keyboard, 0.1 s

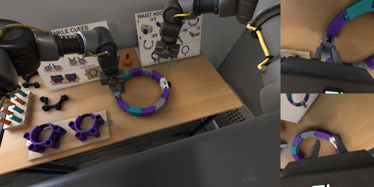R 127 529 518, 0 100 0, 97 0 -25, 48. L -127 580 390, 0 100 0, 99 0 17, 27. Head -16 58. Camera 659, 0 85 53, 100 0 0

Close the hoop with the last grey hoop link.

L> f8 x26
